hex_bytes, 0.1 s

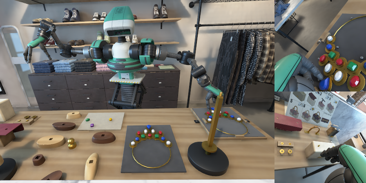R -614 110 844, 0 100 0, -61 0 -79, 96, tips 15 -12 123, 21 106 124, 4 106 125, -13 107 122, -28 104 102. L 424 388 675, -1 100 -1, -91 -1 42, 14, tips 15 -26 125, 15 -67 126, 6 -43 71, -10 -40 65, -22 -40 58. Base. Camera 421, -1 38 93, 100 3 0

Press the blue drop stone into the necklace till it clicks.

8008008008008008000008008008008008008008008008008008008008008008008018007CF800800800DCA7FF7EE80080781B80480080180E800800800800800800800800800
